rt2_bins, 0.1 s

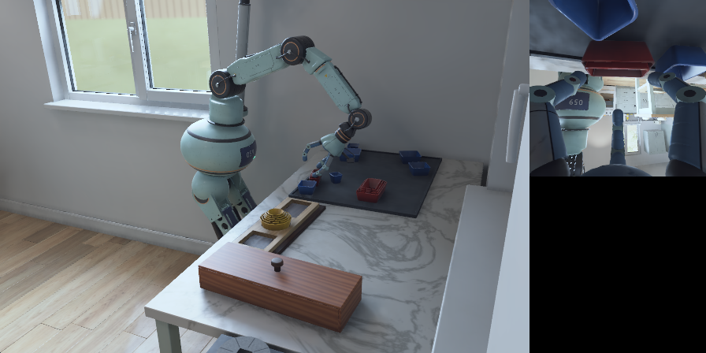R 407 -143 80, -67 -14 -73, -17 -92 34, 81, tips 0 -56 147, 47 28 147, -30 17 144. Base. Camera 994 -1750 700, -41 84 -36, 90 43 -4

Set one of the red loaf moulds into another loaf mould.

0 128 128 130 129 127 129 58 128 128 128 128 128 128 124 130 128 128 128 128
